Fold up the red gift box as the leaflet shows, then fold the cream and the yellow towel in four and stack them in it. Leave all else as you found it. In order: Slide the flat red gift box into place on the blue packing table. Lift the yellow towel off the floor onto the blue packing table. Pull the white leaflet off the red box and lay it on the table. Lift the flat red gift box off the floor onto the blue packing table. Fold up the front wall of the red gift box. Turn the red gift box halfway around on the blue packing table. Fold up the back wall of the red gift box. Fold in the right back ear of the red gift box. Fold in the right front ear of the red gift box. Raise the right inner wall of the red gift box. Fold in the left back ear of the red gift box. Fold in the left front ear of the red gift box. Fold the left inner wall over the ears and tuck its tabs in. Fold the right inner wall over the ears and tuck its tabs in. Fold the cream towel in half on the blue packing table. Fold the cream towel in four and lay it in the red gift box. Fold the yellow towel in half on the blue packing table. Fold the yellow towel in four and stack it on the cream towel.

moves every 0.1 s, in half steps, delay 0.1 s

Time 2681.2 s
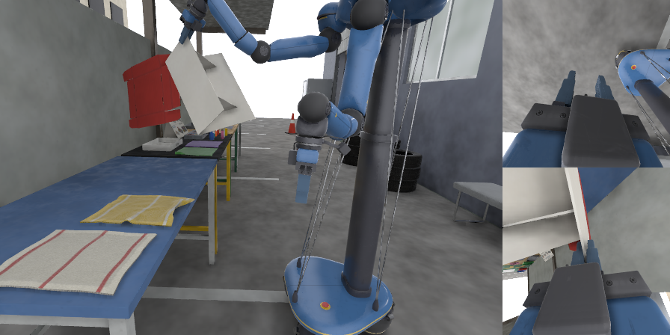C516 R419447577446577534439491421007e509454577 L535566412493599493520509598041e584522481

hold
hold
hold
hold
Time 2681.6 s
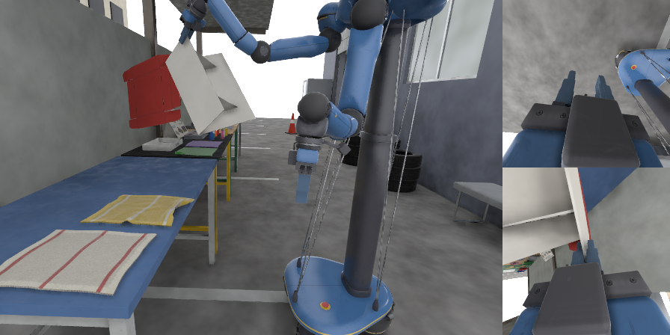C516 R419447577446577533439491421007e509454577 L535566412493599493520509598041e584522481

hold
hold
hold
hold
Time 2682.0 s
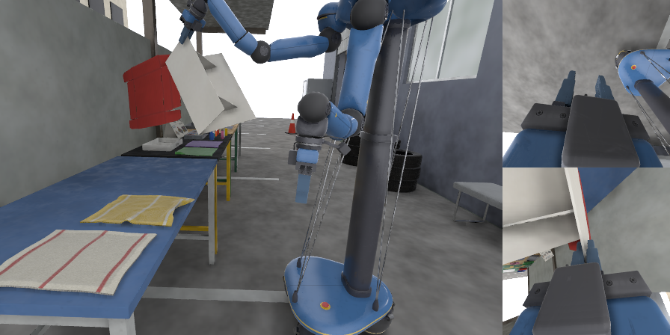C516 R419447577445577533439491421007e509454577 L535566412493599493520509598041e584522481

hold
hold
hold
hold
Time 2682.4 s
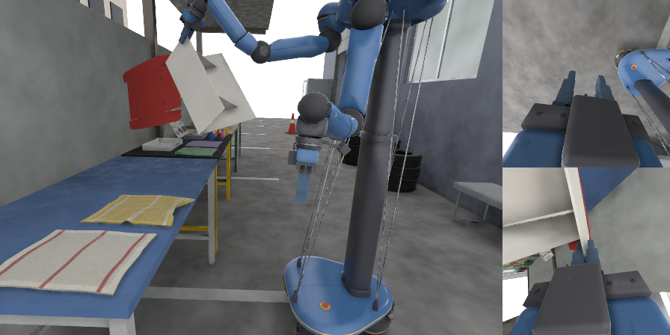C516 R419447577445577534439491421007e509454577 L535566412493599493520509598041e584522481

hold
hold
hold
hold
